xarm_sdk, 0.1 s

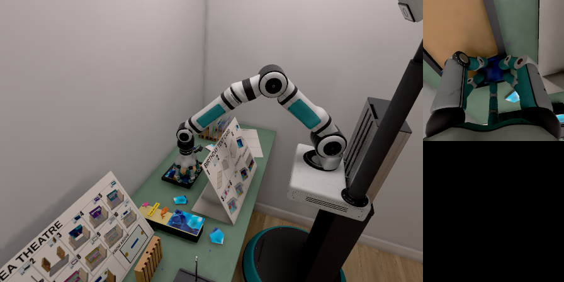R 625 172 35, 0 0 -100, -29 96 0, 44, tips 0 -31 146, 26 -6 145, 18 20 145, -18 25 146, -26 -10 146. Base. Camera 214 984 841, 28 -79 -55, -93 -37 4
arm.set_servo_cartesian([625.4, 171.6, 34.6, 180.0, -0.2, -163.2])
arm.set_gripper_position(235)
arm.move_thumb(0.0, -31.0, 145.7)
arm.move_index(26.0, -6.0, 145.3)
arm.move_middle(17.9, 20.4, 145.2)
arm.move_ring(-18.5, 25.4, 145.6)
arm.move_little(-25.8, -9.5, 146.0)
base.move(0.0, 0.0, 0.0)

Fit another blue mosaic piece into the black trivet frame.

arm.set_servo_cartesian([625.3, 171.5, 34.5, 179.9, -0.2, -163.2])
arm.set_gripper_position(357)
arm.move_thumb(0.0, -44.0, 146.7)
arm.move_index(41.0, -13.0, 146.3)
arm.move_middle(25.9, 35.4, 146.2)
arm.move_ring(-25.5, 35.4, 146.6)
arm.move_little(-40.8, -13.5, 147.0)
